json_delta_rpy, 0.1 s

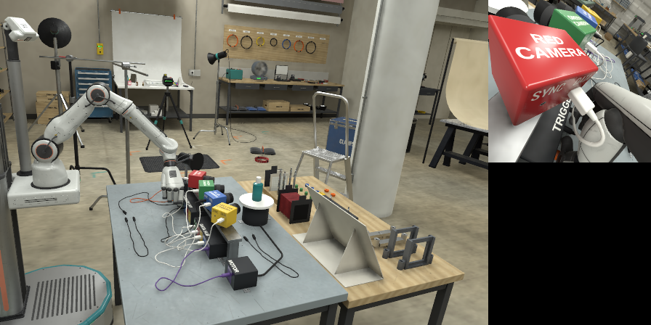R 638 -203 34, 6 8 -100, -8 -99 -8, 13, tips 24 41 155, 25 89 155, 9 62 106, -14 57 94, -30 55 85. Base. Camera 238 -1873 836, 39 87 -31, 92 -39 8

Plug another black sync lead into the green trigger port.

{"arm": {"position": {"x": -1.0, "y": -0.3, "z": 1.0}, "grip": 0.07, "thumb": {"thumb_x": 1.0, "thumb_y": 4.2, "thumb_z": -1.0}, "index": {"index_x": 0.9, "index_y": -5.5, "index_z": -1.9}, "middle": {"middle_x": 0.2, "middle_y": 0.0, "middle_z": -2.1}, "little": {"little_x": -0.5, "little_y": 0.2, "little_z": -1.1}}}
